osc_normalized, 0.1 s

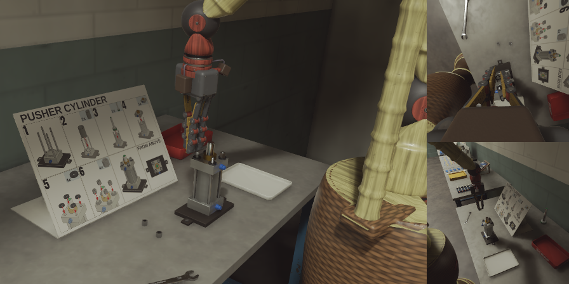R 368 332 230, 1 -1 -100, 99 15 1, 12. Base. Camera -470 909 641, 74 -56 -37, -58 -81 9

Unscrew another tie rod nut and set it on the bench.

[-0.094, 0.084, -0.057, 0.000, 0.000, 0.000, 0.86, 0.000, 0.000, 0.000]
